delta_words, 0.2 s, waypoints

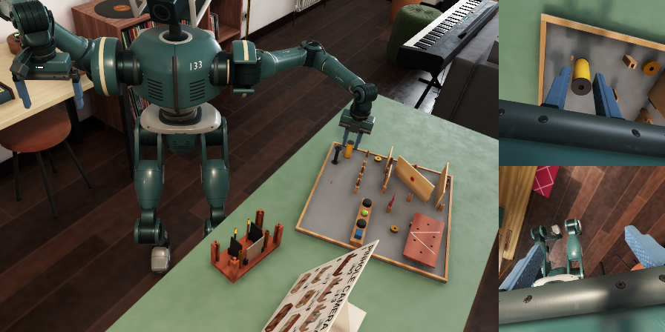R -430 582 867, 0 100 0, -100 0 -10, 110. L 428 910 1205, 0 100 0, 92 1 -38, 32. Base. Camera 976, 5 65 76, 100 -7 0

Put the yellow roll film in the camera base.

R right 0 L right 0 close 12 B500500500
